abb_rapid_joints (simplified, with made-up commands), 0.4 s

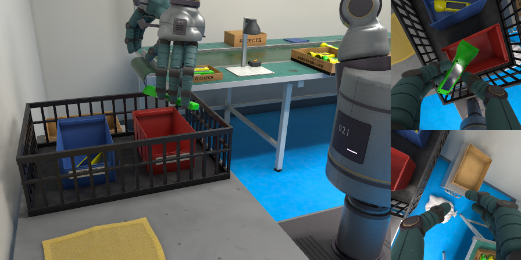R joints 41 24 30 100 129 -43 -103, 728 -515 1030, 32 -15 -94, 41 -87 27, 56, tips 0 -28 232, 37 36 235, 0 56 235, -37 86 235. L joints -52 55 -37 84 7 52 88, 731 -122 995, 14 6 -99, -39 -91 -11, 43, tips 0 30 238, 37 -21 235, 0 -42 237, -37 -86 235. Torso joints 56. Camera 1023 835 1318, -32 -85 -41, -94 34 1
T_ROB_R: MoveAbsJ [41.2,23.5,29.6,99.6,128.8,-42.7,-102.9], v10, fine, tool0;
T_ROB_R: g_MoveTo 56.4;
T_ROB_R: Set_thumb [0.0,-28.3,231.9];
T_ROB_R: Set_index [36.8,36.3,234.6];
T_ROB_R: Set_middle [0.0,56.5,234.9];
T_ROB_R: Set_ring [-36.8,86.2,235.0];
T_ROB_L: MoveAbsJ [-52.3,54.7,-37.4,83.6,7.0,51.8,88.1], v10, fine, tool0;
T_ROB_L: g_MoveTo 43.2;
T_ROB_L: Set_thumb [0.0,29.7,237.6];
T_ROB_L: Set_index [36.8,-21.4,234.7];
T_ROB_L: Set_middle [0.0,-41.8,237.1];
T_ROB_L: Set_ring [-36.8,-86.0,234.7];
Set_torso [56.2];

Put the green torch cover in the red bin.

T_ROB_R: MoveAbsJ [41.2,23.5,29.7,99.6,129.0,-42.8,-103.0], v10, fine, tool0;
T_ROB_R: Set_thumb [0.0,-28.2,232.0];
T_ROB_R: Set_index [36.9,36.4,235.2];
T_ROB_R: Set_middle [0.0,56.5,234.8];
T_ROB_R: Set_ring [-36.9,85.8,235.1];
T_ROB_L: MoveAbsJ [-48.0,63.2,-31.3,68.6,8.6,62.5,84.4], v300, fine, tool0;
T_ROB_L: g_MoveTo 28.6;
T_ROB_L: Set_thumb [0.0,17.8,234.1];
T_ROB_L: Set_index [36.9,-12.4,231.2];
T_ROB_L: Set_middle [0.0,-32.8,235.5];
T_ROB_L: Set_ring [-36.9,-85.8,235.1];
